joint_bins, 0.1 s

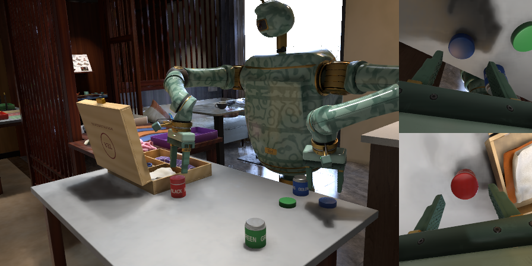R joints 105 12 -108 78 -115 85 -130, 570 -47 100, 14 -2 -99, -15 -99 0, 72. L joints 114 79 -127 130 -115 89 -137, 310 330 63, -22 -9 -97, 36 -93 1, 72. Torso joints 283. Base. Camera 1170 835 437, -61 -77 -21, -78 63 -5

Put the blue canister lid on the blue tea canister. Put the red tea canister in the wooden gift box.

128 128 128 129 127 128 129 167 128 129 128 128 128 128 128 166 128 128 128 128
